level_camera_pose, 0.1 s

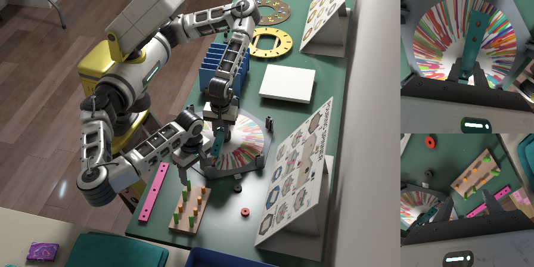R -71 1073 916, 0 100 1, -72 0 -70, 68. L 16 1163 1173, 0 100 1, -96 0 27, 28. Base. Camera 1227, -3 70 71, 100 5 0
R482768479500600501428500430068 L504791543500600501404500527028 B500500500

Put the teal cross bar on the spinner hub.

L504792543500600501404500527018
